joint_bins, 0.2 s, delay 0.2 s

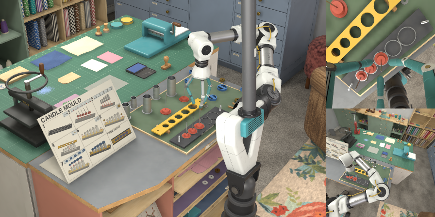R joints 132 57 -105 124 -66 92 47, 373 -172 1007, 0 1 -100, -95 -31 0, 39, tips 0 -26 199, 22 13 200, -22 12 199. Torso joints 256. Base. Camera -770 1438 2275, 54 -64 -55, -76 -65 1

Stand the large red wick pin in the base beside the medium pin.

124 131 123 107 119 131 98 59 128 128 128 128 128 128 128 128 128 128 128 128 128
